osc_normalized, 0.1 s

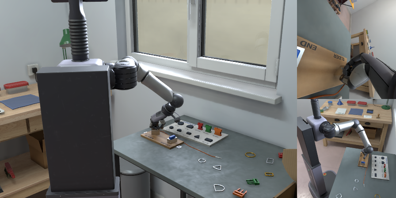R 403 -307 45, 35 -1 -94, 1 100 0, 0, tips 14 32 90, 16 44 92, 6 36 55, -8 34 50. Base. Camera -1234 -214 742, 95 -3 -31, -4 -100 -2

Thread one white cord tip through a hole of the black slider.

[-0.028, 0.004, 0.000, 0.000, 0.000, 0.000, 1.00, 0.000, 0.000, 0.000, 0.000, 0.000, 0.000, 0.000, 0.000, -0.009, 0.000, 0.000, 0.000, 0.000, 0.000, 0.000]
